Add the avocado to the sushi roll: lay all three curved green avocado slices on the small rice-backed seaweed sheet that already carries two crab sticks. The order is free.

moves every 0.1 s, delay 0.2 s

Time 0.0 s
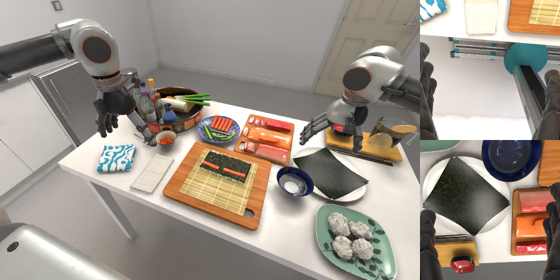C542 R591600355500600500407500537126t500425645i523574647m500574647r477574647e627551277 L444587349500600500593500462126t500576645i523426647m500426647r477426647e369542315

hold
Li500498499r500498499
Li500490495r500490495
Li500483491r500486493
Li500478487r500480489
Li500484490r500483489
Li500489492r500487491
Li500493494r500490492
Li500494496
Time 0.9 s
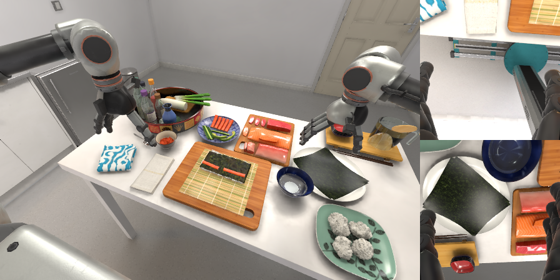C542 R591600355500600500407500537126t500425645i523574647m500574647r477574647e627551277 L444587349500600500593500462126t500576645i523406635m500426647r477407637e369542315

hold
B500500496
B500500486
B500500473
B500500461
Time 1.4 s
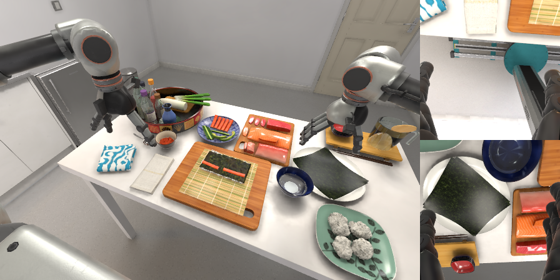C542 R591600355500600500407500537126t500425645i523574647m500574647r477574647e627551277 L444587349500600500593500462126t500576645i523397629m500426647r477398629e369542315

B500500450
B500500440
B500500433
B500500430
B500500428
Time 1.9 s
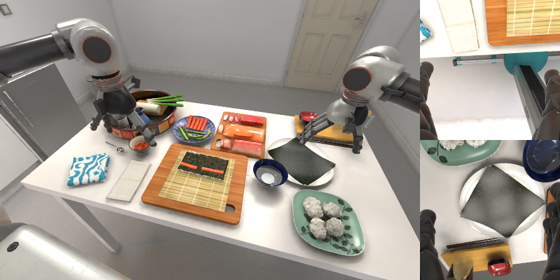C542 R591600355500600500407500537126t500425645i523574647m500574647r477574647e627551277 L444587349500600500593500462126t500576645i523398629m500426647r477397629e369542315

B500500428
B500500431
B500500437
B500500445
B500500455
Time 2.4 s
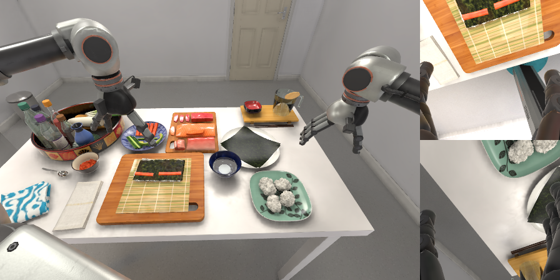C542 R591600355500600500407500537126t500425645i523574647m500574647r477574647e627551277 L444587349500600500593500462126t500576645i523398629m500426647r477397629e369542315

B500500466
B500500479
B500500492
hold
hold
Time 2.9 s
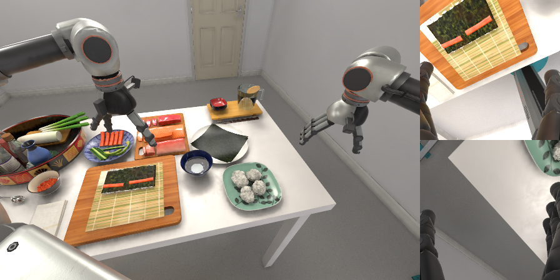C542 R591600355500600500407500537126t500425645i523574647m500574647r477574647e626551277 L443587349500600500593500462126t500576645i523398629m500426647r477397629e369542315

L493504506500492500500t500495500m500506500 B500500499
L487508512500484501500t500489500m500511500
L485510513500482501500t500488500m500512500
L484509514500482500500t500490499m500511499
L484509514500482500500t500492500m500511500
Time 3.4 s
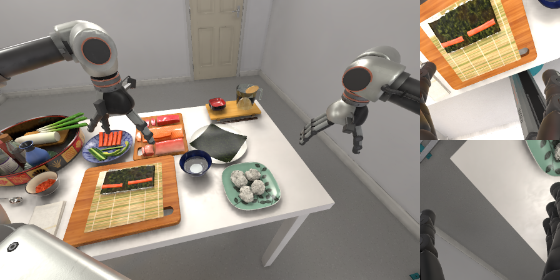C542 R591600355500600500407500537126t500425645i523574647m500574647r477574647e627551277 L441589352499600500597501474122t500571646i523398629m500432647r477397629e368543314

L484510514500482501500t500493500m500511500
L484509514500482501500t500494500m500512500
L485509513500483501500t500494500m500512500
L485510513500483501500t500493499m500512500
L484509514500482500500t500492499m500512500
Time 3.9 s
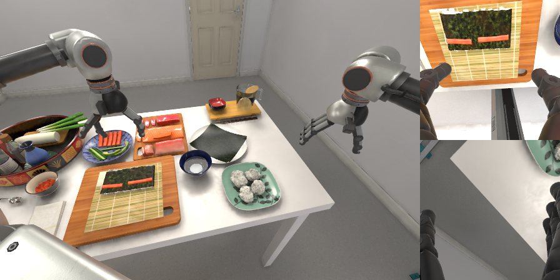C542 R591600355500600500407500537126t500425645i523574647m500574647r477574647e627551277 L432594360499600499600501509092t500559646i523398629m500449647r477397629e366546312

L484509514500482500500t500491499m500512500
L485510513501482501500t500491500m500512500
L485510513501482501500t500491500m500512500
L485510513500482501500t500491500m500512500
L485511513500482501500t500491500m500505500
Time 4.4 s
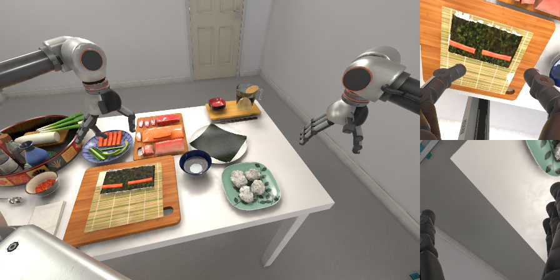C542 R591600355500600500407500537126t500425645i523574647m500574647r477574647e627551277 L423600367499600498590502543065t500549645i523398629m500466647r477397629e365549310

L485511513500482501500t500489500m500505500
L485511513500482500500t500488500
L485512513500483500500t500488500
L486513512500483501500t500488500e502499502
L487513512500482501500t500493498i500502501m500512496r500502502e502497502
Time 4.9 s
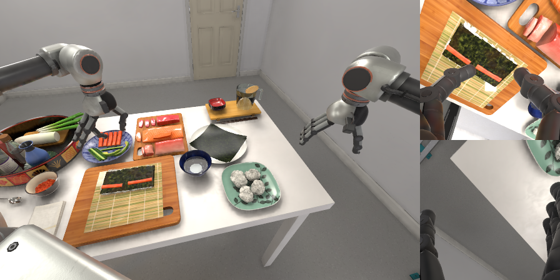C542 R591600355500600500407500537126t500425645i523574647m500574647r477574647e627551277 L414606375499600497570503571042t500536645i523398629m500476647r477397629e365550310

L487513512501482501500t500498500i500500499m500501500r500499500
L487514512500482501500t500498500i500499499m500502500
L487515511500482500500t500489497i500502502m500512496r500503502
L487516511500482500500t500499501i500499500m500497501r500501500
L487517510500482500500t500499501m500495501r500498498
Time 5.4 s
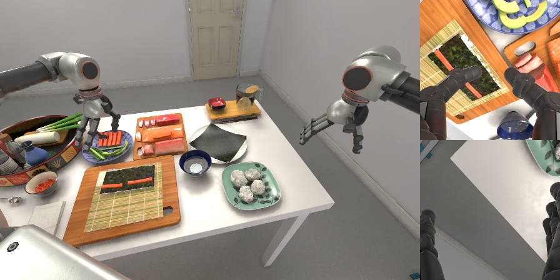C542 R591600355500600500407500537126t500425645i523574647m500574647r477574647e627551277 L407613381499600496541504591027t500526645i523398629m500481646r477397629e366549312

L489517510500482500500r500498498
L490517509500482501500
L490518509500483501500r500497497
L491519508500483500500r500497498
L491519507500482500500r500495495
